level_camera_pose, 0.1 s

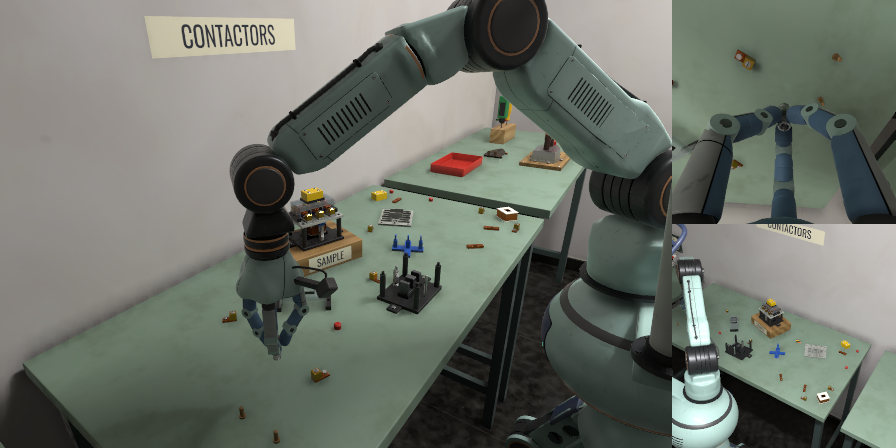R -100 409 502, -1 100 -1, -84 -1 -55, 7, tips 0 -12 146, 10 6 146, -10 6 146. Base. Camera 512, -1 41 91, 100 3 0
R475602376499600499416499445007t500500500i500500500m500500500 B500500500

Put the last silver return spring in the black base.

R486601385500600499408500462000t500509495i487493493m513491491
